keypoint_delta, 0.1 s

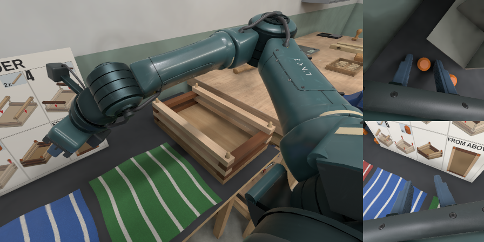R -243 261 264, -72 67 17, 24 0 97, 38. L -642 407 175, 22 87 45, 90 0 -44, 38. Base. Head -39 38. Camera 424, 0 61 79, 100 0 0

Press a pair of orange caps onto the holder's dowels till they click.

L500500500478500511522500489
